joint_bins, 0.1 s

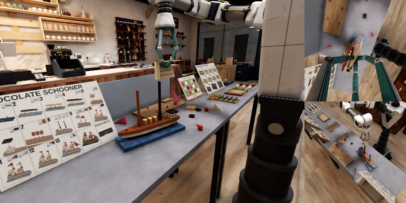R joints 106 29 -88 104 -76 96 91, 427 -13 335, 2 -1 -100, -97 26 -2, 2, tips 0 -10 199, 4 4 199, -5 4 199. Torso joints 383. Base. Camera -13 535 386, 66 -69 -30, -73 -68 -3

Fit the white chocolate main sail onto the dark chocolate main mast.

128 130 128 129 128 128 127 0 128 128 128 128 128 128 128 128 128 128 128 128 128
